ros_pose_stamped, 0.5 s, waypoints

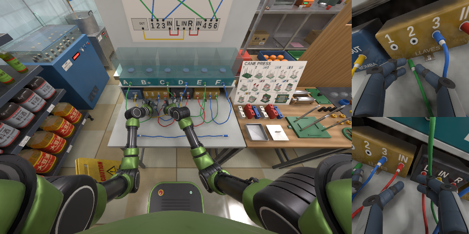R 683 41 878, 93 4 -36, 19 -90 39, 26, tips 0 -22 145, 12 22 147, -12 21 146. L 707 193 839, 91 5 -40, -11 -92 -37, 17, tips 0 18 146, 12 -16 146, -12 -16 147. Base. Head 0 55. Camera 105 0 1503, 57 0 -82, 0 -100 0
right_pose: {position: {x: 0.6828, y: 0.0415, z: 0.8777}, orientation: {x: 0.801, y: 0.194, z: 0.555, w: 0.110}}
right_gripper: {position: 0.0261}
right_thumb: {thumb_x: 0.0000, thumb_y: -0.0220, thumb_z: 0.1452}
right_index: {index_x: 0.0115, index_y: 0.0217, index_z: 0.1472}
right_middle: {middle_x: -0.0115, middle_y: 0.0208, middle_z: 0.1461}
left_pose: {position: {x: 0.7067, y: 0.1933, z: 0.8386}, orientation: {x: -0.824, y: 0.147, z: -0.532, w: 0.128}}
left_gripper: {position: 0.0173}
left_thumb: {thumb_x: 0.0000, thumb_y: 0.0183, thumb_z: 0.1458}
left_index: {index_x: 0.0115, index_y: -0.0163, index_z: 0.1463}
left_middle: {middle_x: -0.0115, middle_y: -0.0159, middle_z: 0.1468}
base: {forward: 0.0000, left: 0.0000, turn_left: 0.000}
head: {pan: -0.002, tilt: 0.958}

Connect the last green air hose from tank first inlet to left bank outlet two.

right_pose: {position: {x: 0.6832, y: 0.0416, z: 0.8774}, orientation: {x: 0.802, y: 0.195, z: 0.554, w: 0.110}}
right_gripper: {position: 0.0260}
right_thumb: {thumb_x: 0.0000, thumb_y: -0.0226, thumb_z: 0.1452}
right_index: {index_x: 0.0115, index_y: 0.0219, index_z: 0.1473}
right_middle: {middle_x: -0.0115, middle_y: 0.0218, middle_z: 0.1464}
left_pose: {position: {x: 0.7070, y: 0.1995, z: 0.8367}, orientation: {x: -0.824, y: 0.148, z: -0.530, w: 0.130}}
left_gripper: {position: 0.0180}
left_thumb: {thumb_x: 0.0000, thumb_y: 0.0191, thumb_z: 0.1460}
left_index: {index_x: 0.0115, index_y: -0.0162, index_z: 0.1463}
left_middle: {middle_x: -0.0115, middle_y: -0.0162, middle_z: 0.1469}
base: {forward: 0.0000, left: 0.0001, turn_left: 0.000}
